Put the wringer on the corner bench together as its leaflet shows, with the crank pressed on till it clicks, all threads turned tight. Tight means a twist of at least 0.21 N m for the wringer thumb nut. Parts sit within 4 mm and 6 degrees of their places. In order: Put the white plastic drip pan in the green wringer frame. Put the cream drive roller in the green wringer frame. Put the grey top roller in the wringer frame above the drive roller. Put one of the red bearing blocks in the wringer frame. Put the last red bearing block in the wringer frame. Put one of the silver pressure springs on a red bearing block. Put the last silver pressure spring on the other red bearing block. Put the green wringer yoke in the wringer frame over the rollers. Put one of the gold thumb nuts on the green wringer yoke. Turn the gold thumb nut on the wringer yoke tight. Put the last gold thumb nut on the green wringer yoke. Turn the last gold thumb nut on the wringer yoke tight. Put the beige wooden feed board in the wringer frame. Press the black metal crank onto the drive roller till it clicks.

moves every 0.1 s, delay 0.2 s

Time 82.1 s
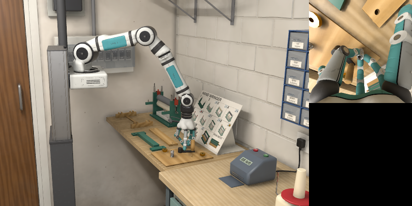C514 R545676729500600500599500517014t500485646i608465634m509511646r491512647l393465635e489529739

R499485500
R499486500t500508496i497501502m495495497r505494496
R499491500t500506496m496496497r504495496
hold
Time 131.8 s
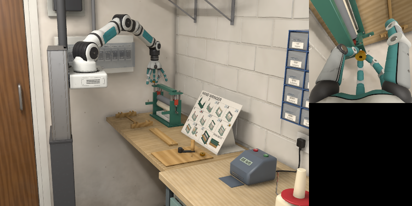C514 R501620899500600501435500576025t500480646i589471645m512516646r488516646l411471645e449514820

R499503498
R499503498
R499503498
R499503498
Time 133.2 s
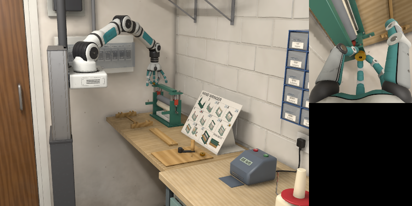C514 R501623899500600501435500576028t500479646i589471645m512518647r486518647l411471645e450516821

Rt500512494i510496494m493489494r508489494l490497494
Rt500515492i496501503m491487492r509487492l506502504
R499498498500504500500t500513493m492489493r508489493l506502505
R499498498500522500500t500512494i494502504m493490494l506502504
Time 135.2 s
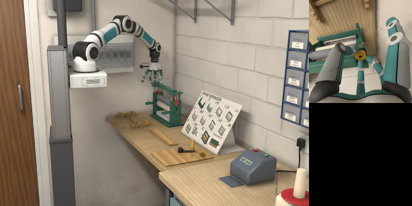C514 R501623899500600501558499582029t500478646i591470644m514518647r488519647l404469642e450516821

R499499499500448500500t500498501i512496492m501502501l492497494
R499499498500449499500t500502501i512496490m498499501r500498501l490496491
R499498498500449499500t500505500m498498500r502496500
R499498499500455500500t500505500m497496500
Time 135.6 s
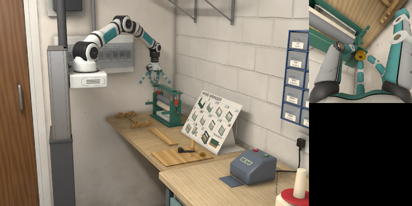C514 R501623899500600501482499598039t500472647i606465635m517523646r484522646l395466636e450516821

R499499499500475500500t500505500m497496500r503496500
R499499498t500504500r503496500
Rt500501500m499499500r501499500
R499499499500500500500t500508495i502500498m496495496r504494496l500501500
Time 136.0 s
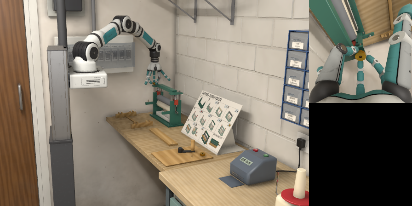C514 R501623899500600500436500577029t500478647i609464633m514519647r487518647l389464631e450516821

Rt500511494i498501502m494492495r506492495l504502504
R499499498500506500500t500508496i495502504m496495497r504494496l507502506
R499498498501526500500t500511494i495502504m495493496r505492495l506502505
R499498498501545500500t500516491i495502504m492489493r508488492l505501504
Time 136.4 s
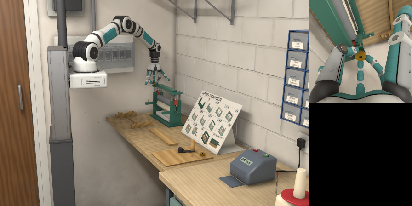C514 R501623899500600500437500577025t500480646i607465634m512517645r488517646l392465634e450517821

R499498499500551500500t500517490i494502504r508486492l504501503
R500498499500551500500t500521487m489486490r510482489l504501503
R500497499500552500500t500523485m487484488r511481487
R500497498500552500500i496501502m487485489r510481488
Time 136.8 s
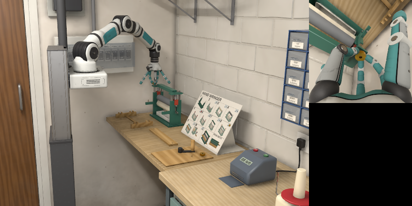C514 R501623899500600500497500600024t500481645i600468640m512516645r489517646l398467638e450516821

R500497498500551500500i496501503
R500497498501550500500t500519488i496501502m489488491r508484490
R500497498501534500500t500508496i499500500m495495497r503493497
R500497498500514500500t500499500i502499498m501500500r500501500
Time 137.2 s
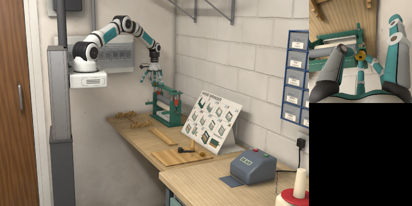C514 R501623899500600500569500572023t500481645i596469642m512515645r490517645l400467640e450516821

hold
R499498498500498500500m500501500r499501500
R499498498501481500500t500500499
R499499499500460500500t500499499i501500500m500502499r498501499
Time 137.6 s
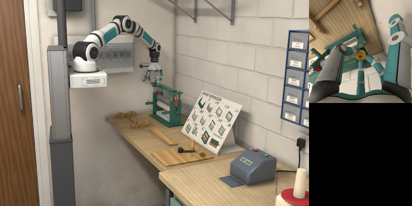C514 R501623899500600500583500556027t500479646i597468641m514516646r489519646l400467640e450516821

R499499499500451500500t500497499m502503499r498503499
R499499499500449500500t500497500r498503500
R499498498500448499500t500497501i504499497r498502501l496499497
R499499498500448499500t500497501i509497493m501502501r498501501l494498495
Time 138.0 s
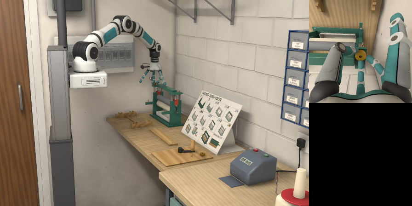C514 R501623899500600501537500593031t500477645i598468641m514519645r487520645l400467640e450516821

R499499498500449500500t500501501i514495489m500500502r499498501l488496489
R499499498500449500500t500503501m499499502r501497501
R499499499500458500500m498498501r501496501
R499498499500479500500t500504500m497496500r502496500
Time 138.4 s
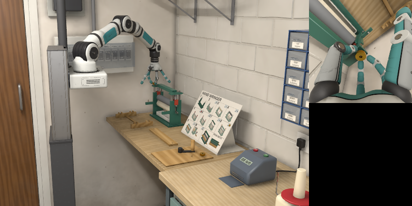C514 R501623899500600501460499592035t500475646i608465633m516521646r485521646l395466636e450516821

Rt500503499i501500499m498498499r501498499
Rt500512494i499501501m493491495r507491495l497499497
R499499498500510500500t500515492i495502505m492489493r508489493l501500501
R499498498500531500500t500512494i494502505m494491495r507491494l504501503
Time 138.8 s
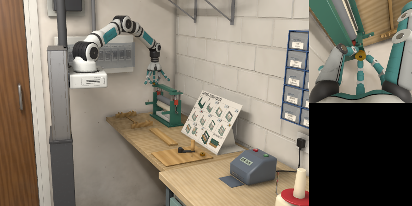C514 R501623899500600500435499576028t500479646i612463630m513518646r487518647l392465633e450516821

R499498499500546500500t500514493i494502505m492490494r507488493l505502504
R499498499500551500500t500516491i494502505m491489493r508486492l505502504
R499498498500552500500t500519489i494502505m489488491r508484490l506502504
R499498498500552500500t500520487i494502504m488487490r509482489
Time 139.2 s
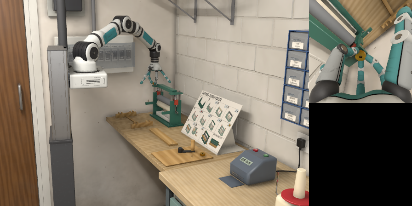C514 R501623899500600500481500598024t500481646i606466635m513516645r489518646l396466637e450516821

R499498499501552500500t500519488i495502504l503501502
R500498499501551500500i497501502l504501502
R500497498500548500500t500514492i498501502m491490494r507487493l503501502
R500497498500530500500t500505498i499500500m497497498r502495498l501500500
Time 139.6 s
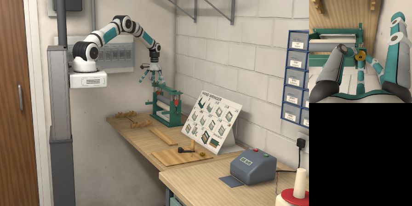C514 R501623899500600501557499582023t500481645i600468640m512516645r489517646l401468641e450516821

R500498498500510500500t500499500i503499498m501500500r500501500l498499499
Ri503499498m500501500
R499498498500496500500t500500499m500501499r499501499
R499498499500477500500t500500499m500501499
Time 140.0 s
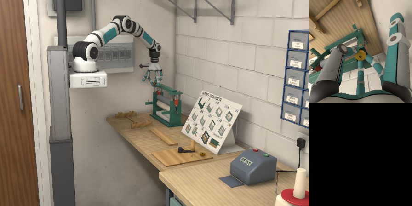C514 R501623899500600500583500556027t500479646i600468640m514516646r489518646l402468641e450516821

R499499499500458500500t500498499m501502499r498502500
R499499498500450500500t500497499m503503500r497503500
R499499498500449500500
R499499498501449499500t500497501i504499497r498502501l494499496
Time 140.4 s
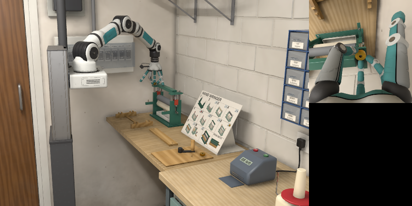C514 R501623899500600500551500586030t500477645i601467639m514518645r487520646l401467641e450516821

R499499499501448499500t500497501i512496490m501502501r498501501l486496488
R499498499500448500500t500501501m498499501r501497501
R499499499500449500500t500503501l491497492
R499500498500463499500m497498501r503496500
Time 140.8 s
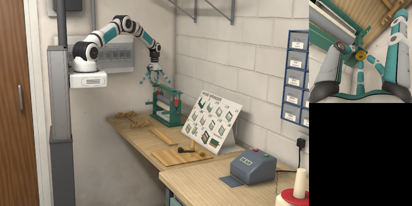C514 R501623899500600501474499597037t500474646i607466635m516521646r485522646l394465635e450516821

R499499498500484499500t500504500m497497500r503496500
R499498499500496500500t500504500m497496500
Rt500508496i499500501m496494496r504494496l502501502
Rt500514492i496501504m493490493r508489492l506502505
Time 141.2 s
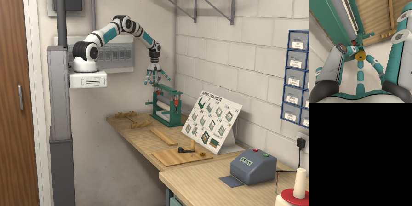C514 R501623899500600501435500576029t500478647i613464630m513519647r487518647l387463629e450516821

R499499498500514500500t500512493i492502507m494492494r507491493
R499498498500536500500t500513493m494491495r507490494l506502505
R499497498500548500500t500517490i493502505m490488492r509485491l506502505
R499498499500551500500t500521487i494502504m488485490r510481489l506502505
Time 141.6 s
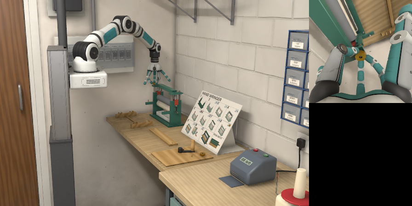C514 R501623899500600500449500586024t500481645i608465634m512516645r489518646l392465633e450517821

R499498499501552500500t500524484i496502503m486482487r512478486l506502504
R499497498501552500500i494502504m486484488r511479487l506502504
R500497498500551500500t500523485i494502504m487485489r511480487l507502504
R500497498500551501500t500522486r510480487l507502504
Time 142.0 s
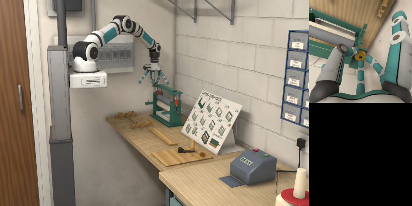C514 R501623899500600501525499597023t500481645i601467639m512515645r490517646l399467639e450516821

R500497498500545500500t500515492i498501501m492490494r507487493l503501502
R500497498500526500500t500504499i502499499m498498499r502497499l498499499
Rt500500499i504499498m500501500r500501500l495499497
Rt500500499i503499498r499500500
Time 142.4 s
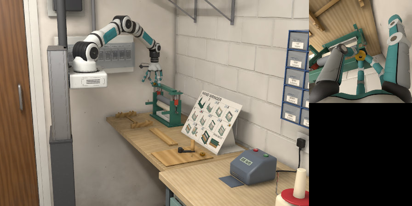C514 R501623899500600500581500558024t500481645i596469642m512516645r490517646l405469642e450516821

R499499499500493500500t500500499m500501499r499500499
R499499499500473500500t500500499r499500499
R499499498500456499500t500498499m502503499r498503499
R499498498501449499500t500497499m503503500r498504500
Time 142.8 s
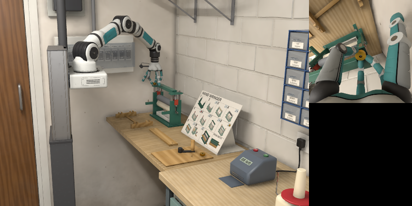C514 R501623899500600500577500564027t500478646i599468640m513517645r489518646l401468640e450516821

R498499498500448500500m503503500
R499499499500449500500t500498501i505499497m501502501r498502501l496498497
R499499499500449500500t500498502i514496489m501502501r498499501l487495490
R499499498500448499500t500502502m498499501r500496501
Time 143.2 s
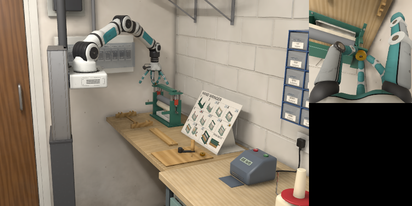C514 R501623899500600501510499599035t500475645i599468640m516521645r487522646l400468639e450516821

R499499498500450499500t500503501m498498501
R499498499500466500500t500505500m498497500r503496500
R499498499500487500500t500504500m497496500r502497500
Rt500502499m499499499r501498499
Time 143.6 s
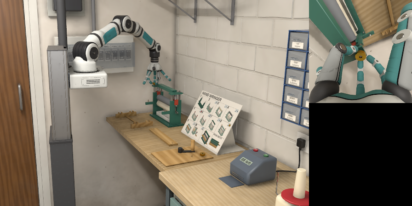C514 R501623899500600501440500580032t500477647i612464630m515520647r486519647l388463630e450516821

R499499498500502500500t500509495i498500502m495494496r505493495l501501501
R499499498500518500500t500512493i494502505m494492495r507490494l505502505
R499499499500539500500t500510495m495493496r506492495l507502506
R499498499500549500500t500514493i494502505m493491495r508487493l506502505
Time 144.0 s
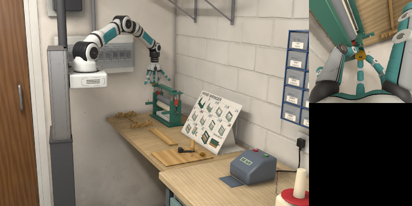C514 R501623899500600500439500579026t500480646i612464630m512517645r488517646l388464630e450516821

R499498498501551500500t500518490i494502505m490489493r509484491l506502505
R499498498501552500500t500521487i494502505m488486490r511482488l506502505
R499498498500552501500t500522485i494502504m487485489r512480487l506502505
R500498499500552501500t500522486i494502504r511480487l504501503
